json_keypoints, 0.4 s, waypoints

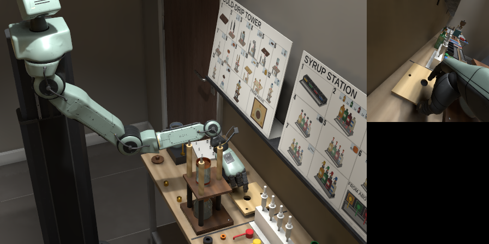R 312 684 81, -2 24 -97, 100 4 -1, 48, tips 20 10 149, 19 102 150, 8 53 89, -13 49 80. Base. Camera 1899 -165 1520, -79 30 -54, 36 93 -1
{"arm": {"points": [313.9, 654.5, 197.6, 278.1, 682.2, 81.4, 346.0, 684.9, 81.0], "thumb": [19.5, 10.1, 148.7], "index": [19.2, 102.0, 150.1], "middle": [7.8, 52.5, 89.4], "ring": [-13.5, 48.5, 79.5]}, "base": [0.0, 0.0, 0.000]}

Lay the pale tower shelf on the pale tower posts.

{"arm": {"points": [314.4, 664.3, 148.8, 278.6, 692.1, 32.5, 346.8, 694.8, 32.3], "thumb": [19.4, 9.9, 148.7], "index": [19.2, 101.6, 150.1], "middle": [7.5, 52.5, 89.2], "ring": [-14.3, 48.5, 79.6]}, "base": [-0.1, 0.0, 0.000]}
